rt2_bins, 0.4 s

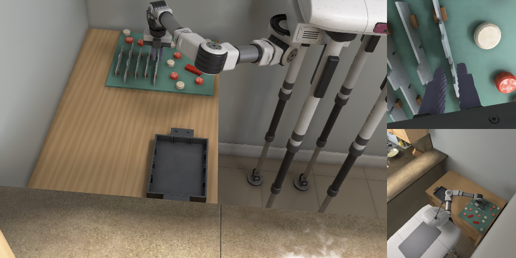R 716 -90 67, 0 0 -100, -100 2 0, 16. Base. Camera 602 1287 1140, -4 -68 -74, -100 -3 8

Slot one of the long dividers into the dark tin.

0 128 127 109 128 128 128 218 128 128 128
